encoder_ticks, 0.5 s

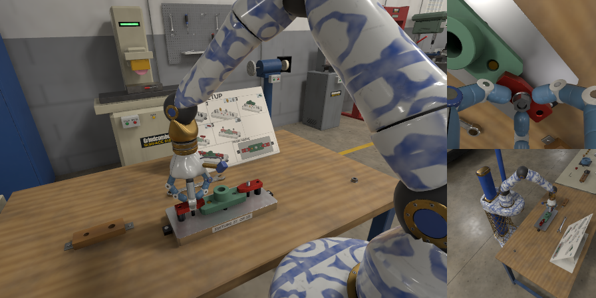R joints 2 38 30 104 -26 45 -64, 489 167 69, -1 0 -100, -28 96 0, 27, tips 0 -21 133, 19 11 133, -18 11 133. Torso joints 581. Base. Camera -12 304 449, 82 -39 -41, -44 -90 -4
2071,2484,2394,3230,1755,2564,1315,27,0,-21,133,19,11,133,-18,11,133,581,0,0,2048

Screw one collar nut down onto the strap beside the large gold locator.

2191,2545,2565,3230,1604,2619,680,26,0,-21,133,19,11,133,-18,11,133,581,0,0,2048
